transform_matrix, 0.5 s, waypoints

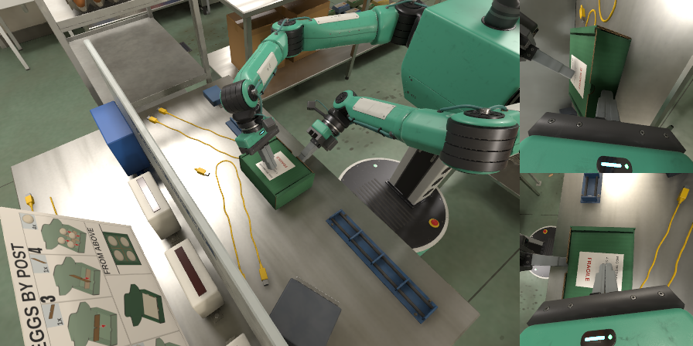R 703 -64 82, -16 48 -86, 95 33 0, 0. L 602 -62 39, 83 10 -55, -55 -8 -83, 0. Base. Camera 967 360 726, -28 -52 -81, -87 49 -2
right matrix: -0.282 0.946 -0.162 0.703 0.817 0.325 0.476 -0.064 0.503 0.002 -0.864 0.082; gripper: 0.000
left matrix: 0.127 -0.548 0.827 0.602 -0.992 -0.076 0.103 -0.062 0.006 -0.833 -0.553 0.039; gripper: 0.000
base: 0.000 0.000 0.000

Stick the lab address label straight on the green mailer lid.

right matrix: -0.279 0.945 -0.171 0.668 0.818 0.328 0.473 -0.068 0.503 -0.008 -0.864 0.078; gripper: 0.004
left matrix: 0.128 -0.547 0.827 0.604 -0.992 -0.075 0.104 -0.062 0.006 -0.834 -0.552 0.039; gripper: 0.003
